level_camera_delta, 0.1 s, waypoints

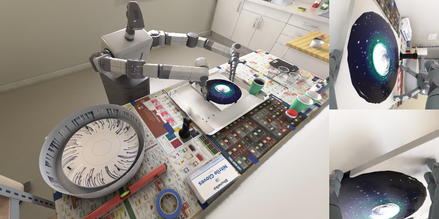R 283 701 802, 23 95 19, -22 -13 97, 126, tips 0 -75 145, 12 75 146, -12 73 147. L 521 647 917, -25 42 -88, -35 -88 -32, 126, tips 0 75 145, 12 -74 147, -12 -82 143. Camera 783, 2 75 66, 100 -3 0

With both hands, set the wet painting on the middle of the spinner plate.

R502497505500496499492t500510504i500499501 L495495493498501503493t500500500m500538511
